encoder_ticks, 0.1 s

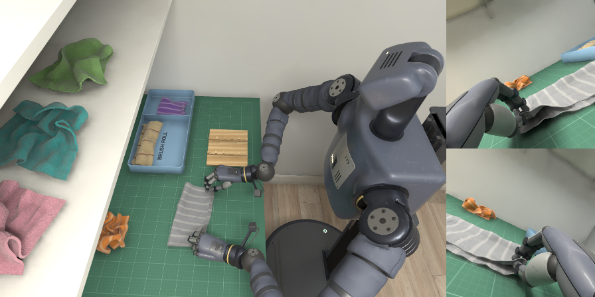R joints 34 39 -85 113 -41 -71 108, 507 -91 802, 63 16 -76, 78 -11 62, 0, tips 16 43 122, 24 55 125, 6 54 123, -10 43 56, -22 42 51. L joints 55 48 -104 109 -43 -52 125, 537 116 803, 56 -32 -76, -78 11 -62, 0, tips 16 -44 122, 24 -55 124, 6 -53 124, -10 -43 56, -22 -42 51. Torso joints 677. Base. Camera 427 546 1840, 3 -63 -78, -100 -5 0
2440,2494,1079,3332,1584,1238,3282,0,16,43,122,24,55,125,6,54,123,-10,43,56,-22,42,51,2671,2597,865,3286,1559,1455,3475,0,16,-44,122,24,-55,124,6,-53,124,-10,-43,56,-22,-42,51,677,0,0,2048

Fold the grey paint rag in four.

2435,2498,1078,3340,1579,1233,3281,0,17,48,120,23,51,123,6,53,122,-10,43,56,-21,41,52,2666,2598,865,3295,1557,1447,3469,0,16,-49,120,23,-52,123,6,-51,123,-10,-42,56,-22,-41,51,677,0,0,2048
